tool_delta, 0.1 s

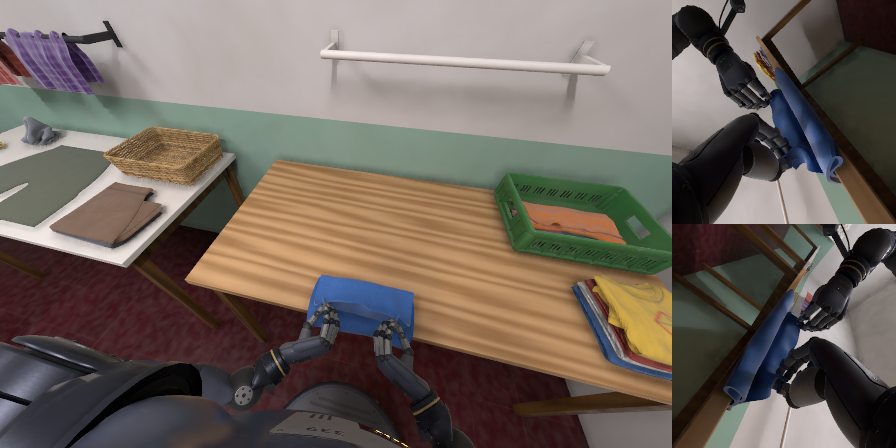R 140 564 174, 21 1 98, -98 0 21, 3, tips 16 41 122, 21 58 124, 4 59 125, -12 55 122, -28 57 109. L -27 563 214, 27 1 96, -96 0 27, 1, tips 16 -40 124, 21 -56 126, 4 -56 126, -12 -49 122, -27 -52 110. Base. Head 14 48. Camera 616, 0 74 67, 100 0 0

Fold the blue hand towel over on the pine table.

R507499491500494499497t501507498i499495498m500498499r500500500 L508499491500494500499t500485494i499510497m501506497r500500500l500500500 B500500500 E499500
